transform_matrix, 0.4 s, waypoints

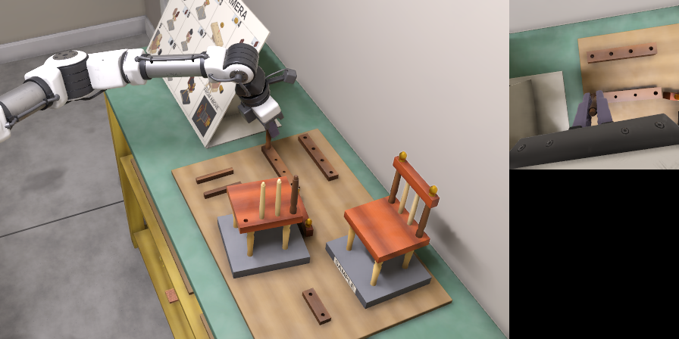R 913 57 80, 36 3 -93, 9 -100 0, 10. Base. Camera 397 -910 1020, 32 64 -70, 91 -42 2
matrix: 0.928 0.088 0.361 0.913 0.084 -0.996 0.028 0.057 0.362 0.004 -0.932 0.080; gripper: 0.010
base: 0.000 0.000 0.000

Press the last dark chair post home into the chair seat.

matrix: 0.932 0.037 0.362 0.894 0.036 -0.999 0.009 0.028 0.362 0.005 -0.932 0.133; gripper: 0.000
